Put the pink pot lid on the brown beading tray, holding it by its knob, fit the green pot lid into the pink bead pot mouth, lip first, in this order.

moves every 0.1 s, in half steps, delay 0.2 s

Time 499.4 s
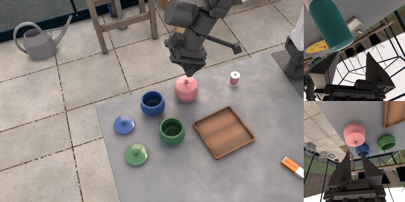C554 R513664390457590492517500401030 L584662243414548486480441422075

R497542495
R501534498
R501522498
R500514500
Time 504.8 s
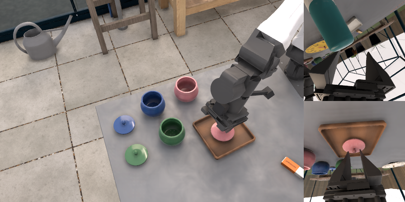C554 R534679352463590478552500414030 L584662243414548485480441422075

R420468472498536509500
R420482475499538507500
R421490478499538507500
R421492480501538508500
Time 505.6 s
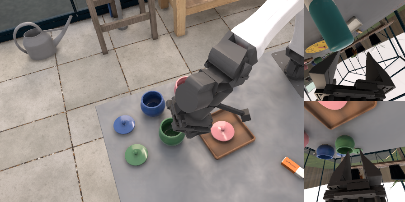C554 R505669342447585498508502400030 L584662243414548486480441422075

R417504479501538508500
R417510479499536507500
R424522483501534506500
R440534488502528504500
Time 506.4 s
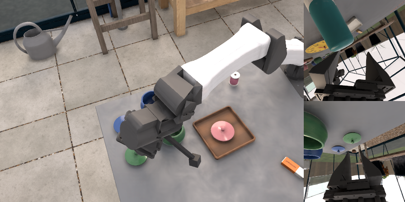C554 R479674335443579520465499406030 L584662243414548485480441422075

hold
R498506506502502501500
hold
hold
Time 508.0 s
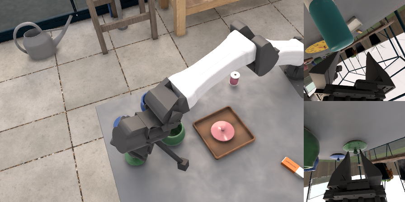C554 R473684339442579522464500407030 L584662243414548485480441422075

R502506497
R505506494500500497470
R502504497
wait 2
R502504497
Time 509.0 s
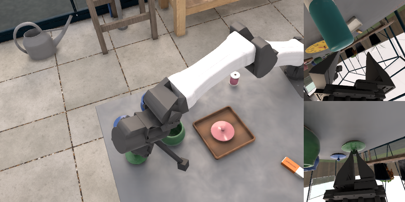C554 R473682339444580522464500407010 L584662243414548486480441422075

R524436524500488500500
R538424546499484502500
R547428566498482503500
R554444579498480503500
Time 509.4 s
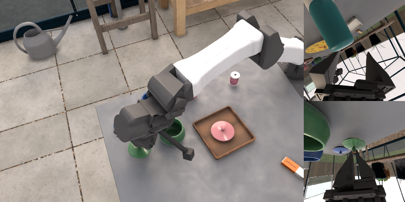C554 R478672343443580518471501404005 L584662243414548485480441422075

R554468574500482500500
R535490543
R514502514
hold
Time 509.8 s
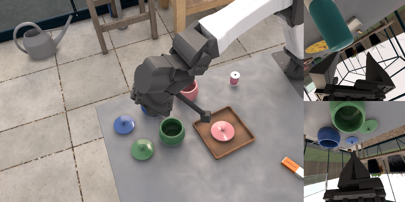C554 R487663356440579511482500402000 L584662243414548486480441422075

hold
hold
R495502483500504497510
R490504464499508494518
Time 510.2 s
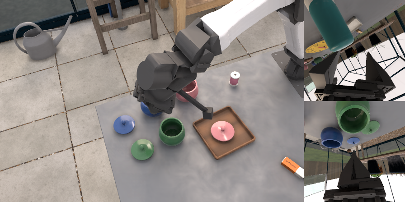C554 R487664356440579511481500402000 L584662243414548486480441422075

R481512441496514492500
R482524427496518489510
R486542435497520488500
R492556455500518487500
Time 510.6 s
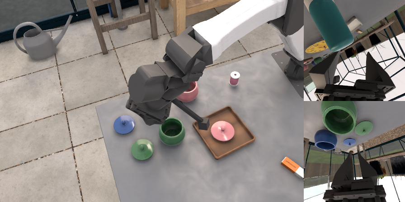C554 R483665346445582514473498404028 L584662243414548485480441422075

R499554479500512490500
R501540493501506493500
R501522498
R502512494500500500503
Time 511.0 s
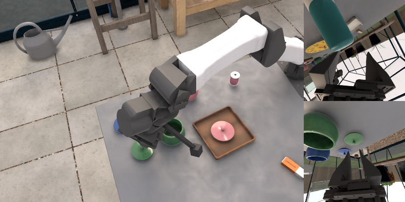C554 R482674341452586519464500407028 L584662243414548486480441422075

hold
hold
hold
hold
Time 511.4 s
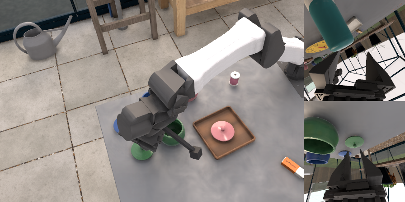C554 R482676340452586519464500407031 L584662243414548486480441422075

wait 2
R486510502
R473520504
R476532501
R485538503
R492532504
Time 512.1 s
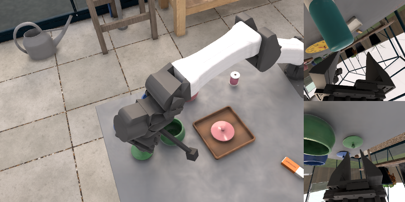C554 R479679340451585518464500407031 L584662243414548485480441422075

R496524505
R499518504
R500510503
R500502500
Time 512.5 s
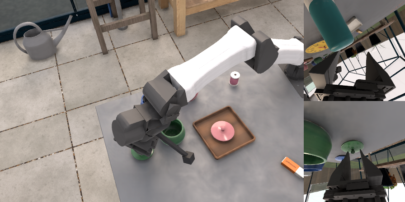C554 R478684341452586519464500407031 L584662243414548485480441422075

hold
hold
R497500508
R495498509498500499469
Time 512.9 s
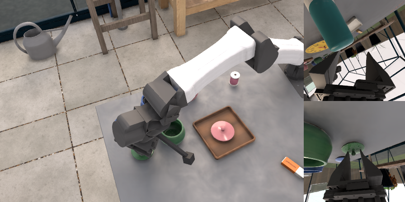C554 R478684341452585519464500407031 L584662243414548486480441422075

hold
R498498506
R499500504
R500498503
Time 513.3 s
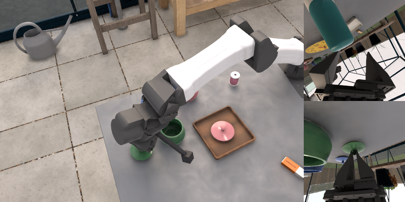C554 R477684342452586518464500407010 L584662243414548486480441422075

R500486500
R499472502
R498454503500498500500
R500440503500494500500
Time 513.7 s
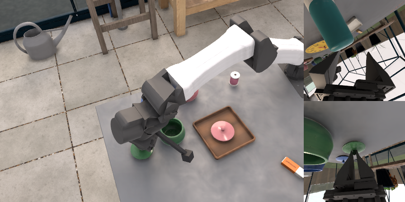C554 R478682342452586519464500407010 L584662243414548486480441422075

R504424511500488500500
R512412520500484500500
R526430538501484498500
R539450554501484498500
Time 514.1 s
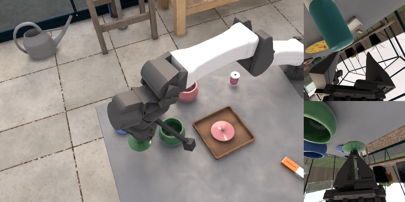C554 R478667344450586515471500404010 L584662243414548485480441422075

R555464569500482500500
R560474579499480502500
R568488588499478502500
R570494592500478500500
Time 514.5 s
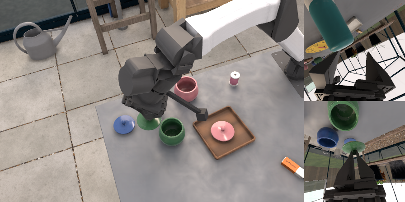C554 R488660356450586509483500401010 L584662243414548486480441422075

R572496593500478500500
R572498593500478500500
R570500589499480502500
R562502580499482502500
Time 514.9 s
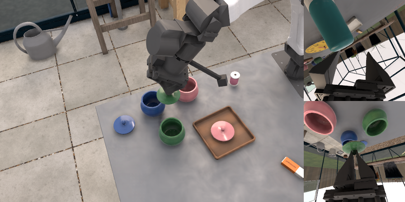C554 R502660375449586502498501400010 L584662243414548486480441422075

R545508562499486502500
R525518536499490502500
R510522516
R502518507
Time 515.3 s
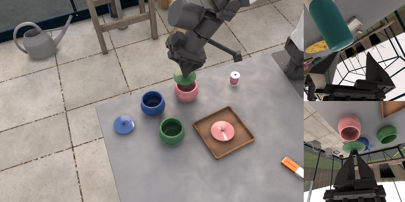C554 R511662388449586496507500400010 L584662243414548486480441422075

R496508502
hold
hold
hold
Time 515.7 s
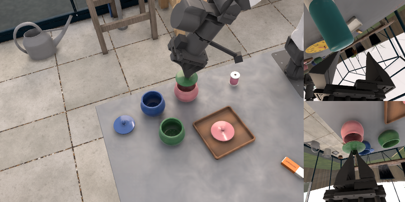C554 R512665388449586496508500400010 L584662243414548486480441422075

R497508500499500494500
R499516502500500487500
R500520500501500486500
R500518497503500487500
R498514499502500491500
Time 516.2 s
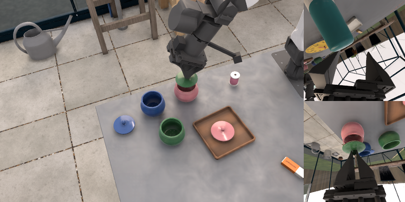C554 R512667389454589496508500400010 L584662243414548486480441422075

R496510499
R494506498498500499500
R492506501
R491504498499498502500
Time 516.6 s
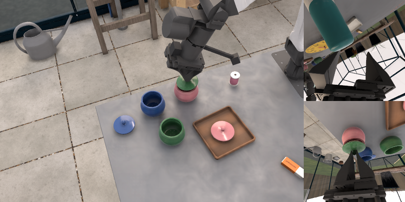C554 R512670388459591497508501400010 L584662243414548485480441422075

R488502498499500507500
R490504500498500512500
R498506503499500514500
R500504500499500517500
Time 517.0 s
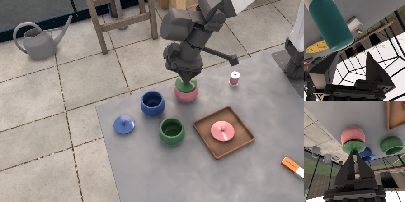C554 R511671388458591497508500400010 L584662243414548486480441422075

R499506502499502514500
R499506502500500510500
R499504502
hold
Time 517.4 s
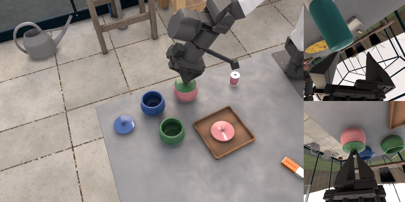C554 R511672388450586496508500400010 L584662243414548486480441422075

hold
R499504502500500500520
hold
hold
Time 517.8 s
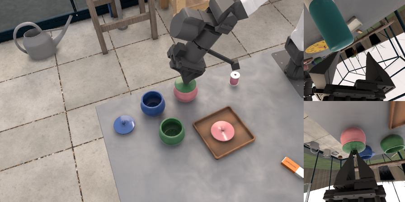C554 R511672388449586496508500400017 L584662243414548486480441422075

hold
R500498500
R500486500
R499470502502500501507
R496452502
R503436502500500503539
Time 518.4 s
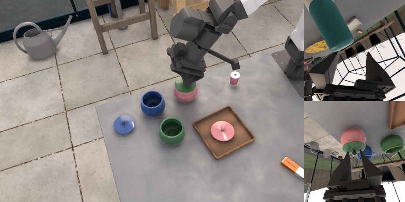C554 R511671388450586496509500400030 L584662243414548486480441422075

R516422502
R526420503500500500516
R535428505
R534444502
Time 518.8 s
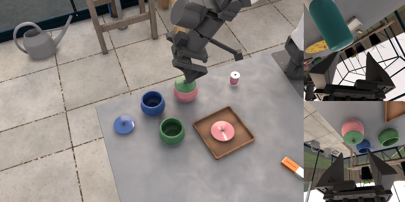C554 R513659389449586496509500400075 L584662243414548485480441422075

R528460500
R517474498
hold
R503492500
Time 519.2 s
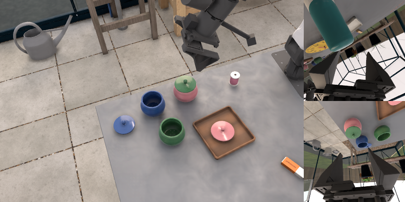C554 R519649389449586496508500400075 L584662243414548486480441422075

hold
hold
hold
R500494500
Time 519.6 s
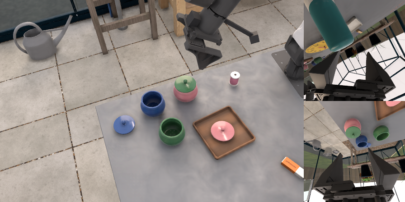C554 R519649389450586496508500400075 L584662243414548486480441422075

hold
hold
hold
hold
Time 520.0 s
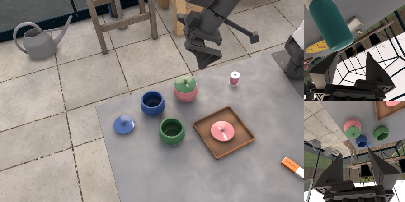C554 R519649389449586496508500400075 L584662243414548486480441422075

hold
hold
hold
hold
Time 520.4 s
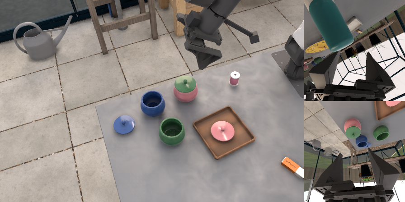C554 R519649389449586496508500400075 L584662243414548486480441422075

done
